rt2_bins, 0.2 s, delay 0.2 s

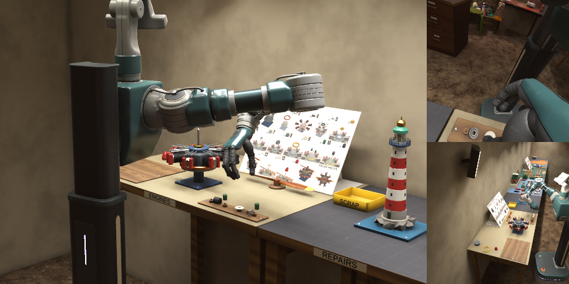R 263 -263 929, -14 -32 -94, -93 38 1, 48, tips 15 15 125, 24 78 126, 6 79 125, -10 40 66, -21 39 60. Base. Camera -1358 -1100 1433, 84 49 -22, 50 -86 0

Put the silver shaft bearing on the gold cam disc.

0 127 128 120 128 128 128 126 128 128 128 128 128 128 128 128 128 128 128 128 128 128 128 128 128 128
